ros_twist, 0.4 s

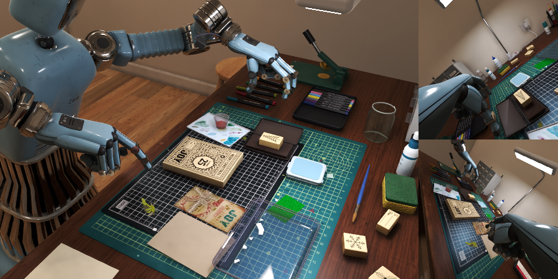R 529 -203 117, 0 0 -100, 82 57 0, 0, tips 34 119 86, 31 166 127, 6 62 69, -9 58 64, -21 58 57. L 677 257 126, 10 1 -99, -99 -4 -10, 84, tips 16 -39 127, 25 -140 128, 7 -139 128, -9 -63 71, -21 -61 63. Camera 992 -656 631, -38 72 -57, 88 48 2

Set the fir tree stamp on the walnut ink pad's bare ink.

finished: true
